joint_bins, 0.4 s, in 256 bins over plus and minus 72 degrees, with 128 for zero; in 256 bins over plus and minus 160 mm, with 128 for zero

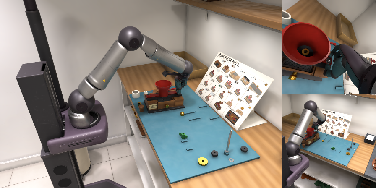R joints 2 44 10 81 39 48 -95, 607 153 87, 0 0 -100, 28 96 0, 17, tips 17 24 108, 17 68 108, 6 44 66, -10 41 59, -22 41 53. Torso joints 688. Base. Camera 113 -861 748, 22 83 -51, 96 -28 -5

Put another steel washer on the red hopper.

129 125 127 128 128 130 130 51 128 127 127 128 129 128 128 128 131 128 129 131 128 128 130 128 128 128 128
